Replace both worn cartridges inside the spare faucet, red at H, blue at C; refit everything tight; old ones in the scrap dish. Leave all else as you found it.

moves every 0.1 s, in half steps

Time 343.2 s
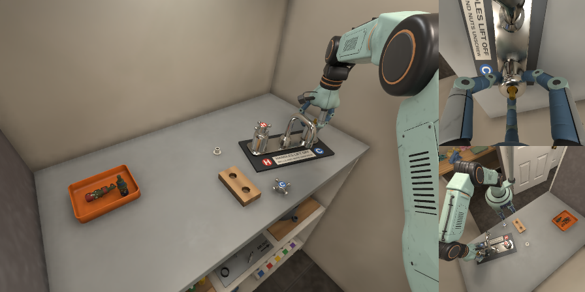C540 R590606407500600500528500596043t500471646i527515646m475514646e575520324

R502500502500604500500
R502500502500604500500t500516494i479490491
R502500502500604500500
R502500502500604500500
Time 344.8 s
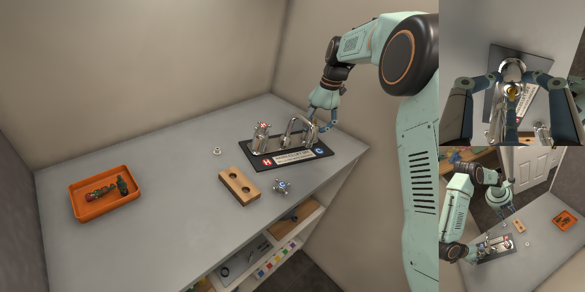C540 R589606407499600500505500400044t500471646i526516646m473514646e575520324

R502500500500452500500t500497500i503502500m498501500
R502500500500410498500t500496500i503501500m498502500
R502500500500394498500i503501500
R500500500500390500500m500501499
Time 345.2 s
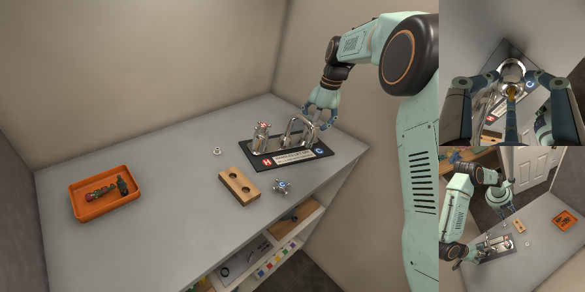C540 R590606407500600500557500418051t500467646i529518646m470515647e575520324

R500500500500392500500
R500500500500390500500m499501500
R500500500500388500500t500499500
R500500500500392500500i501500500
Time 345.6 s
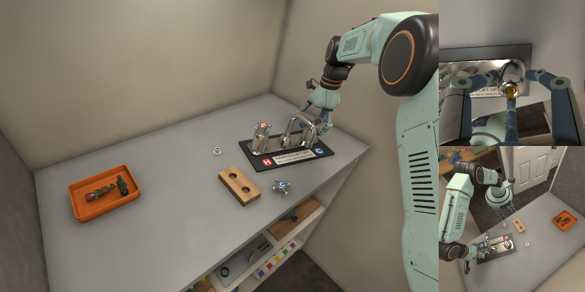C540 R590606407500600500599500486053t500466646i530518646m470516646e575520324

R500500500500392500500m500501500
R500500500500390500500t500499500m500501500
R500500500500392500500
R500500500500392500500
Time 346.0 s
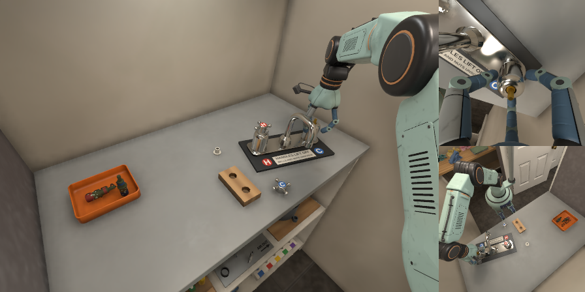C540 R590606407500600500578500562054t500465646i530518646m470517646e575520324

R500500500500390500500
R500500500500392500500
R500500500500390500500
R500500500500390500500
